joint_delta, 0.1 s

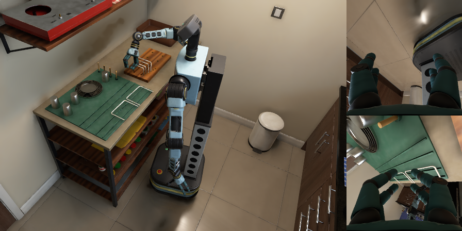R joints 67 64 -72 98 -68 66 -14, 493 -197 1001, 7 62 -78, -76 -48 -44, 26, tips 18 -21 131, 19 21 131, -19 21 131, -19 -21 131. L joints -12 33 -76 43 -122 17 -21, -63 328 481, -31 -5 -95, 70 -68 -19, 112, tips 19 66 131, 19 -66 131, -19 -66 131, -19 66 131. Torso joints 746. Base. Camera -60 1267 2128, 9 -69 -72, -97 -23 10

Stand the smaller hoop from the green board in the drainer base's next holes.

R545417458527388509738501i500500500m500500500r500499500 L500500500500499499500500 B500500500
